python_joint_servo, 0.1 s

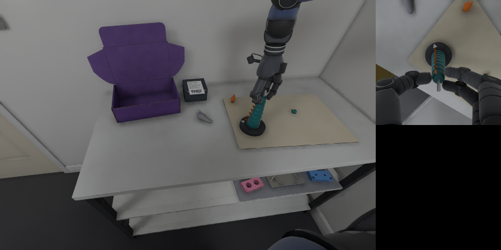R joints -31 136 25 122 -63 27 -153, 601 -418 171, -10 -7 -99, 52 -86 1, 21, tips 0 -24 158, 15 20 159, -15 19 160. Torso joints 579. Base. Camera 133 -23 595, 67 -14 -73, -21 -98 0
arm.servo_j([-0.538, 2.370, 0.432, 2.126, -1.104, 0.470, -2.664])
arm.gripper.move(0.021)
arm.move_thumb(0.000, -0.024, 0.158)
arm.move_index(0.015, 0.020, 0.159)
arm.move_middle(-0.015, 0.019, 0.160)
torso.move(0.579)
base.move(0.000, 0.000, 0.000)

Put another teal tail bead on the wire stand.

arm.servo_j([-0.531, 2.367, 0.429, 2.128, -1.107, 0.472, -2.666])
arm.gripper.move(0.025)
arm.move_thumb(0.000, -0.026, 0.159)
arm.move_index(0.015, 0.024, 0.159)
arm.move_middle(-0.015, 0.024, 0.160)
